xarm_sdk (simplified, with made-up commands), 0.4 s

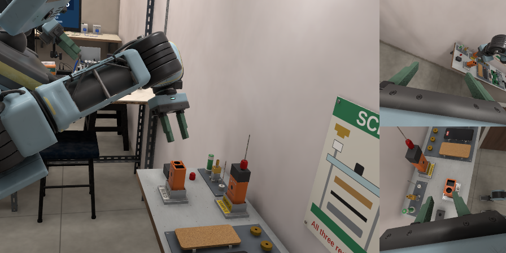R 555 -59 163, 10 -55 -83, -98 -18 0, 45. L 374 357 315, 66 -38 -65, -18 -92 35, 110. Base. Camera 37 -884 552, 52 78 -34, 85 -52 12
right.set_servo_cartesian([555.0, -59.4, 163.0, 179.9, -33.9, -79.3])
right.set_gripper_position(346)
left.set_servo_cartesian([373.9, 357.5, 315.2, 151.6, -42.4, 8.7])
left.set_gripper_position(850)
base.move(0.0, 0.0, 0.0)

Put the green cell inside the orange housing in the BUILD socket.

right.set_servo_cartesian([603.8, -38.4, 144.3, 179.3, -37.9, -51.7])
left.set_servo_cartesian([374.2, 357.3, 315.0, 151.6, -42.4, 8.6])
